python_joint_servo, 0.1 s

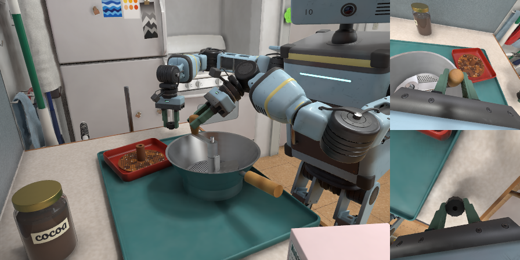R joints 118 73 -108 101 -86 86 -8, 428 -450 44, 1 0 -100, 58 -81 1, 39. L joints 92 -2 -74 94 -150 87 66, 518 -143 164, 77 -28 -58, -35 -94 -1, 29. Torso joints 503. Base. Camera 924 477 439, -51 -77 -37, -83 56 -3
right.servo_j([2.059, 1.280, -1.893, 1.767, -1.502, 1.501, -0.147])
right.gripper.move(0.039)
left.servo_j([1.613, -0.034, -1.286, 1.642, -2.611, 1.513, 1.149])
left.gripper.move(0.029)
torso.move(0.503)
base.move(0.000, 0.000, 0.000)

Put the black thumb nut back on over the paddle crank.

right.servo_j([2.122, 1.276, -1.829, 1.759, -1.465, 1.618, -0.376])
right.gripper.move(0.000)
left.servo_j([1.630, -0.009, -1.264, 1.731, -2.583, 1.581, 1.161])
left.gripper.move(0.062)
